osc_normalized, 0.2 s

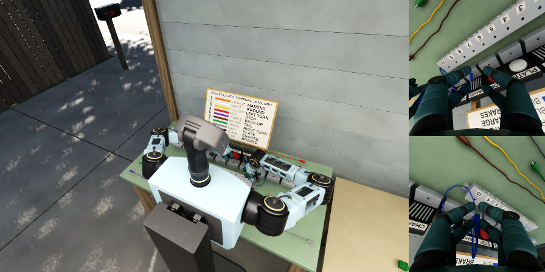R 476 -42 148, 24 19 -95, -59 81 2, 4, tips 19 -10 131, 19 10 131, -19 11 131, -19 -11 131. L 511 122 182, 25 -12 -96, 56 83 4, 19, tips 19 18 131, 19 -17 131, -19 -18 131, -19 18 131. Base. Camera -294 -269 1154, 62 42 -66, 49 -87 -9

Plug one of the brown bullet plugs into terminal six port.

[0.068, 0.040, -0.206, 0.009, -0.002, -0.036, 0.93, 0.000, 0.000, 0.000, 0.000, 0.000, 0.000, 0.000, 0.000, 0.000, 0.000, 0.000, -0.006, -0.137, 0.174, 0.053, 0.007, 0.044, -0.117, 0.67, 0.000, 0.000, 0.000, 0.000, 0.000, 0.000, 0.000, 0.000, 0.000, 0.000, 0.000, 0.000, 0.000, 0.000, 0.000]
